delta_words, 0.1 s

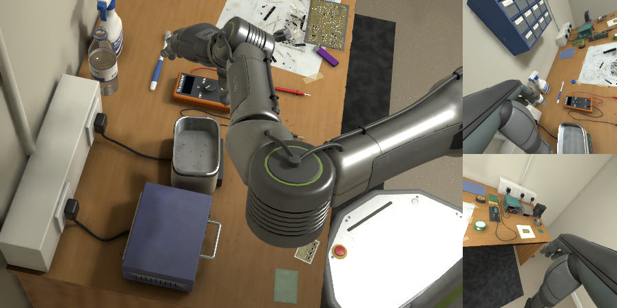R 782 1125 1545, 0 100 0, -57 0 82, 114, tips 18 -13 147, 25 124 148, 5 125 149, -15 125 145, -33 123 122. L 62 1058 784, 0 100 0, 57 0 -82, 114, tips 18 13 147, 25 -124 148, 5 -124 149, -15 -125 145, -33 -123 122. Camera 1391, 9 86 50, 99 -11 0

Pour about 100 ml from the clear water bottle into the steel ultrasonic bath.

R down 24 tipaway 0 L down 24 away 1 tipaway 0
